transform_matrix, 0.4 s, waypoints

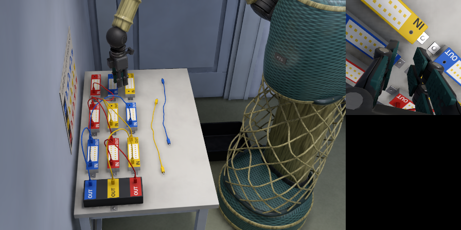R 688 -460 97, -3 0 -100, 10 99 -1, 26. Camera 1385 810 1219, -46 -58 -68, -81 59 4
matrix: -0.994 0.101 -0.033 0.688 0.102 0.995 -0.003 -0.460 0.033 -0.006 -0.999 0.097; gripper: 0.026

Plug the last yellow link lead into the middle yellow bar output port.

matrix: -0.899 -0.212 -0.383 0.653 -0.193 0.977 -0.087 -0.426 0.393 -0.004 -0.920 0.103
